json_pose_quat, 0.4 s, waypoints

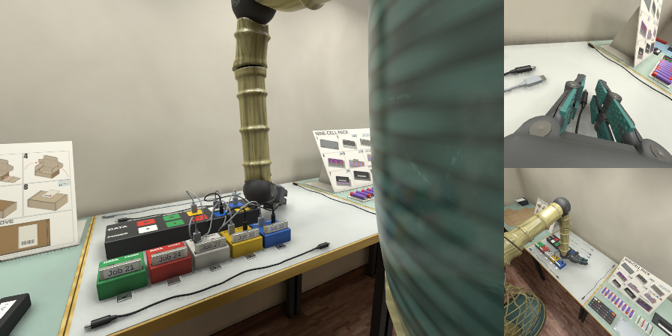R 631 -523 817, 29 -88 -38, -95 -31 0, 21. Base. Camera 153 178 1096, 65 -74 -20, -75 -66 -2
{"arm": {"position": [0.631, -0.523, 0.817], "rotation": [0.327, 0.671, -0.489, 0.452], "gripper": 0.021}, "base": [0.000, 0.000, 0.000]}

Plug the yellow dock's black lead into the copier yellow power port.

{"arm": {"position": [0.633, -0.527, 0.809]}}
